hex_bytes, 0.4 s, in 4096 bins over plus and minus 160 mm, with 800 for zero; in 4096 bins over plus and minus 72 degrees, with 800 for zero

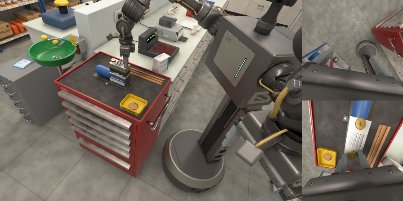R -85 529 784, 0 100 0, 1 0 100, 34. L 220 320 136, 0 100 0, -21 0 98, 110. Camera 1576, 7 72 69, 100 -10 0

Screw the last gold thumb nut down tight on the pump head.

8037FE80480380326EB16800800800800800800000
